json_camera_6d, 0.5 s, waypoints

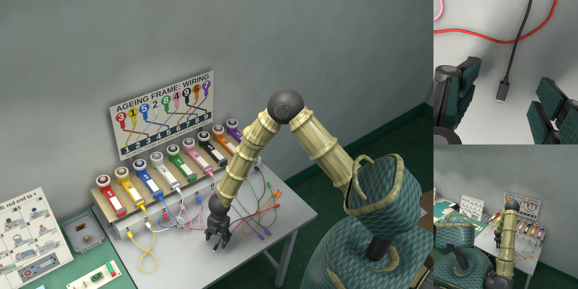R 4 397 1644, -3 73 68, 87 35 -34, 65. Camera 1464, 2 -73 -68
{"arm": {"position": [0.004, 0.397, 1.644], "rotation": [0.489, -0.588, 0.644, 0.872, 0.352, -0.341], "gripper": 0.065}}

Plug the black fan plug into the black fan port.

{"arm": {"position": [0.003, 0.407, 1.650], "rotation": [0.465, -0.598, 0.653, 0.885, 0.336, -0.322], "gripper": 0.026}}
